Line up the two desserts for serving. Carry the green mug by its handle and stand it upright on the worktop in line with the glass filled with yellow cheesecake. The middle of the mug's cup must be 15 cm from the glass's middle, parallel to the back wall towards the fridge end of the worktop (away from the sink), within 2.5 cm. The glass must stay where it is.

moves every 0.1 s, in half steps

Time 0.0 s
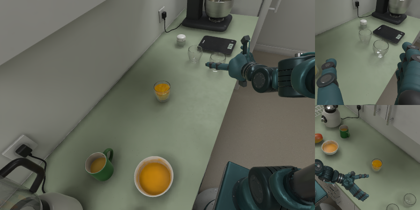C550 R560612398481537591598497521126t500424645i535574647m512574647r488574647l465574647

hold
Ri500503499l500503499
Ri500511495l500511495
Ri500517491l500517491
Ri500519489l500519489
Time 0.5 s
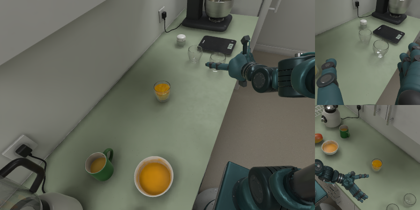C550 R560612398481537591598497521126t500424645i535586641m512574647r488574647l465586641

Ri500516489l500516489
Ri500512491l500512491
Ri500508493l500508493
Ri500505496l500505496
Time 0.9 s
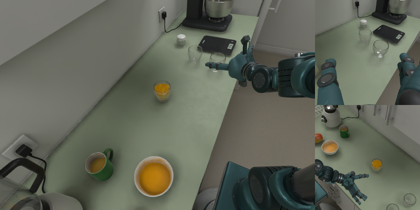C550 R560612398481537591598497521126t500424644i535601630m512574647r488574647l465601630

hold
R491502502500498500500t500504500m500496500r500496500
R478504508499494498500t500507500m500493500r500493500
R452506511496486495500t500510500m500491500r500491500
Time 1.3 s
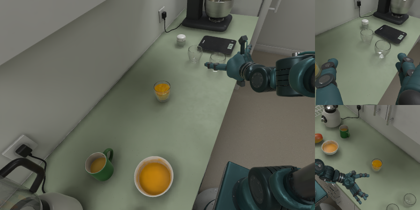C550 R557612399479538590597496524121t500429645i535603629m512568647r488568647l465603629

R424510511494478492500t500510500m500490500r500490500
R402514504491472492500t500509499m500490499r500490499
R390514493491468492500t500508499m500489499r500489499
R387512477491468492500t500507500m500490500r500490500
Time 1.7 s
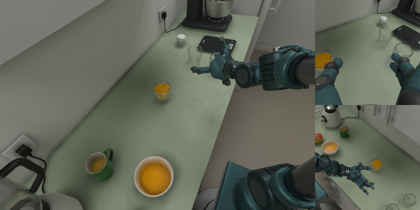C550 R537615399465545582590493542098t500439645i535603629m512555646r488555646l465603629

R388512463492466491500t500507499m500490500r500490500
R395510452492466491500t500507499m500489500r500489500
R397510445491466492500t500508499m500488500r500488500
R401510437491468492500t500509500m500488500r500488500
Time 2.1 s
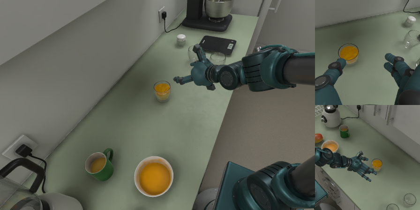C550 R516617389451552570578490562078t500446644i535603629m512542647r488542647l465603629

R403510433491468492500t500510500m500488500r500488500
R407508429491466492500t500510500m500488500r500488500
R411508428491466492500t500511500m500488500r500488500
R412510422490466491500t500510500m500489500r500489500
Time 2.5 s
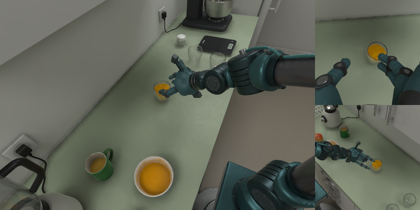C550 R497619375440559555562490578054t500456645i535603629m512527647r488527647l465603629

R414510421490468491500t500510500m500495500r500495500
R415510420491466492500t500511500m500496500r500496500
R418512417491466492500t500512500
R420514416491466492500t500512500
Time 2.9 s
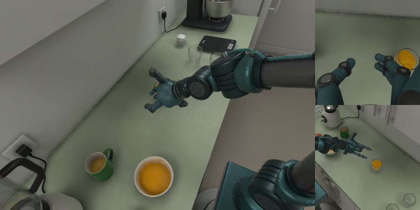C550 R480622358434566536542492590038t500466645i535603629m512522647r488522647l465603629

R421514415491468492500t500506500
R418516414491468492500t500507498i500497502m500493498r500493498l500497502
R421518415490466491500t500502500i500500501m500499500r500499500l500500501
R423522416490466491500t500505500m500501500r500501500
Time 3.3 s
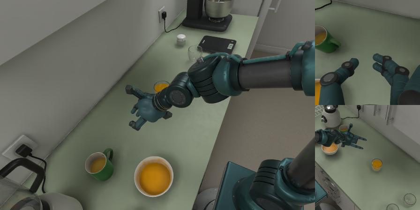C550 R464625340432572517520496598029t500472644i535601630m512519646r488519646l465601630

R423526416491466492500t500506499i500501500m500498500r500498500l500501500
R427532425491470492500t500514496i500496503m500490497r500490497l500496503
R438534437492474494500t500502500i500501500m500502500r500502500l500501500
R454534457493480495500m500505501r500505501
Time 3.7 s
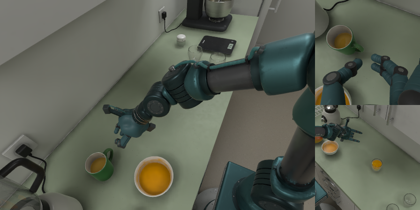C550 R450632326435576500501501600019t500479643i535601631m512517645r488517645l465601631

R471528477497486497500
R485518492499492498500
hold
hold
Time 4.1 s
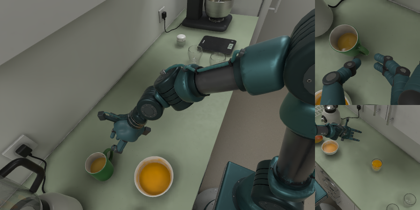C550 R448635324436577496496502600026t500477644i535602629m512521646r488521646l465602629

hold
R496508501
R492518499
R483534498500498500500
R477542498
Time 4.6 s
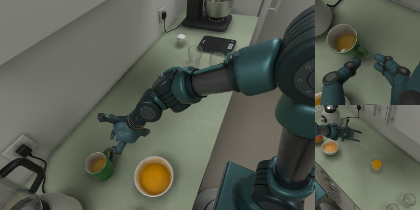C550 R446638324436577496496502600026t500477644i535602629m512521646r488521646l465602629

R472544497
R472538497
R475530498498500501500
R480524498
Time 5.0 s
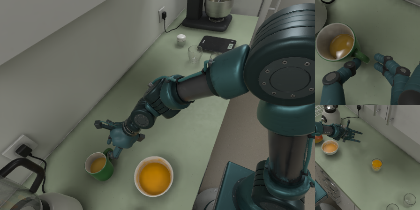C550 R440646323436577495495502600026t500477644i535602629m512521646r488521646l465602629

R487516500
R492510499
hold
hold
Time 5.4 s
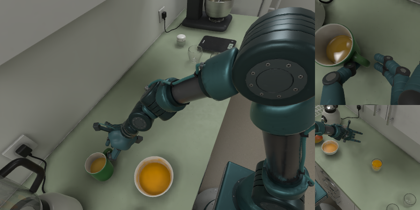C550 R439648323436576495495503600026t500477644i535602629m512521646r488521646l465602629

Rt500501500m500499500r500499500
Rt500504500m500496500r500496500
hold
Rt500504500m500496500r500496500
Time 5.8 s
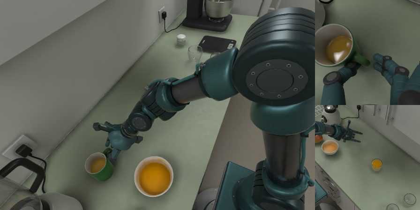C550 R438648323436576495495503600022t500479644i535602629m512519646r488519646l465602629

Rt500504500m500496500r500496500
Rt500504500m500496500r500496500
Rt500504500m500496500r500496500
Rt500504500m500496500r500496500
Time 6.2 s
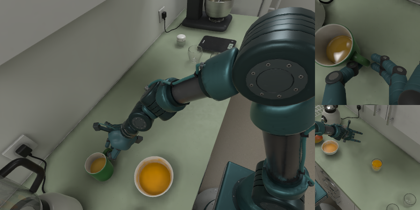C550 R438648323435576495495503600013t500483644i535602629m512514646r488514646l465602629

Rt500504500m500496500r500496500
Rt500504500m500496500r500496500
Rt500504500m500496500r500498500
Rt500499500m500495500r500501500
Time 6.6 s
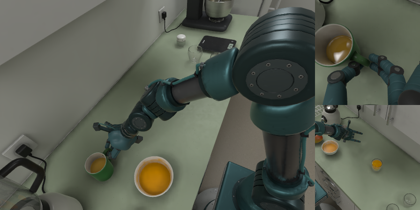C550 R439648323436576495495503600007t500486644i535602629m512510646r488512647l465602629

Rm500495500
Rt500501500m500498500r500499500
Rt500511496i500498502m500494497r500491497l500498502
Rt500520491i500494505m500487493r500484493l500494505
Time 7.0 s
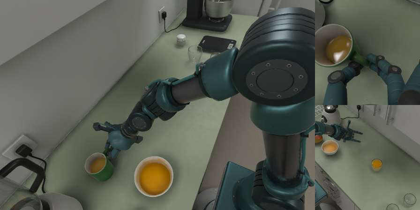C550 R438648323436576495495503600003t500487644i535602630m512506646r488511646l465602630

Rt500526486m500482490r500479490
R500494500i500494505l500494505
R500488500i500494505r500479489l500494505
R500476500i500493505l500493505
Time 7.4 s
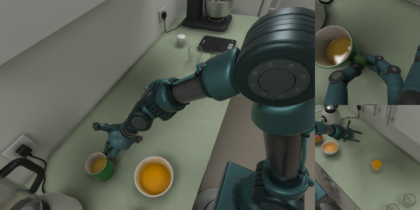C550 R438647323436576495495502600000t500489643i535594636m512504645r488510646l465594636

R500470500i500493505r500478490l500493505
R500472500m500485492
R500478500i500495503r500478490l500495503
R501486502
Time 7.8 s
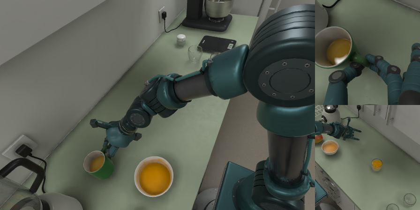C550 R438643323436577495495502600000t500489643i535587641m512503645r488511646l465587641

hold
Ri500497501m500486492l500497501
hold
Ri500497502l500497502
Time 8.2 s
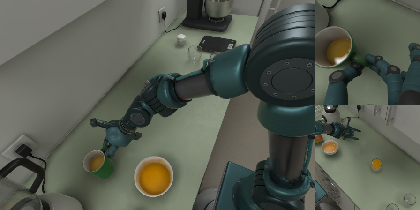C550 R438642324436577495495502600000t500489643i535583643m512503645r488511646l465583643

R502492499496500501500i500495502l500495502
R504482502
R508464509497502503500i500498501r500477489l500498501
R515444518497504503500i500498501l500498501
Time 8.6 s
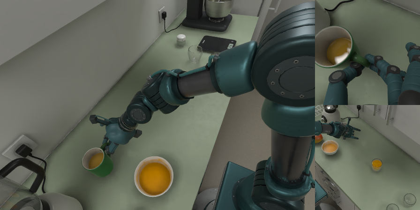C550 R439638325435576495496503600000t500489643i535579644m512503645r488511646l465580644

R528430531495510504500
R545424548497516505500
R561430567497522505500
R570444577497526505500
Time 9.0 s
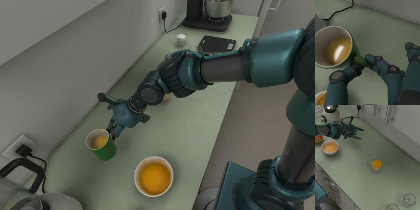C550 R449624335433574502508504600000t500489643i535578645m512502645r488511646l465578645

R575462584497530505500m500487493
R577476587498532504500
R580488587498534504500
R580494587498536501500
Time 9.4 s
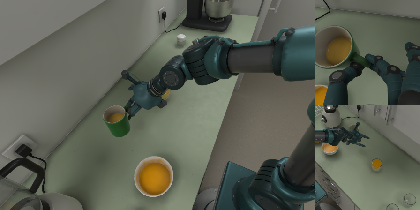C550 R465620353433572517529505595000t500490643i535578645m512502645r488511646l465578645

R580498587498538501500
R579498585500542500500
R580498584500542500500
R576496579500542500500
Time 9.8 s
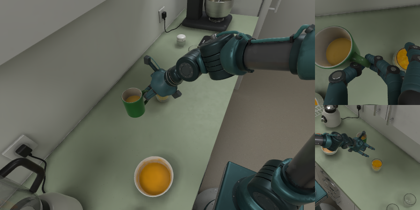C550 R481620370440573534555505584000t500490643i535578645m512502645r488511646l465578645

R574498579498542501500
R571498579498544501500
R569498580498542501500
R571498582500544500500
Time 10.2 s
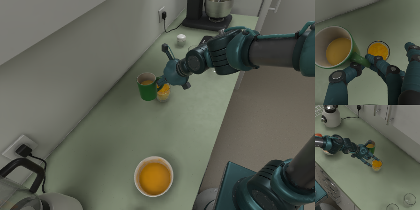C550 R495620386453573549576506564000t500490643i535578645m512502645r488511646l465578645

R570498585500542500500
R570498587500542500500
R570500593500542500500
R568502594501540502500
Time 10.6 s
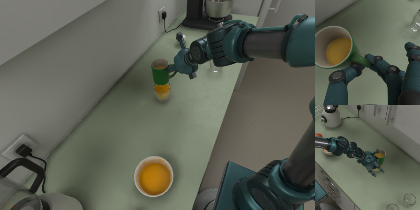C550 R510620404469573561591505540000t500490643i535578645m512502645r488511646l465578645

R564512593501536502500
R561532589501532502500
R552556579501526502500
R541582562501518502500
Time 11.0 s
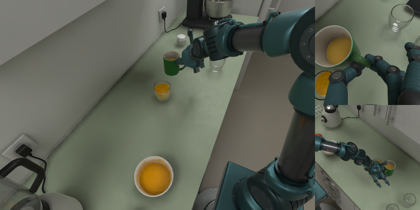C550 R522628422482573566598505521000t500490643i535578645m512502645r488511646l465578645

R529592544501512502500t500522488m500489494
R515588524
R506572511
R501552502
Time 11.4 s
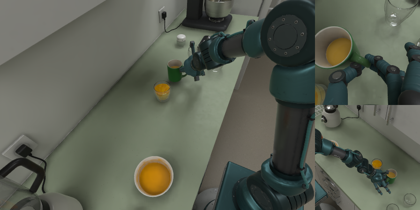C550 R525645426485573566598505517000t500490643i535578645m512502645r488511646l465578645

R500534500
R499518498
R499510498
hold
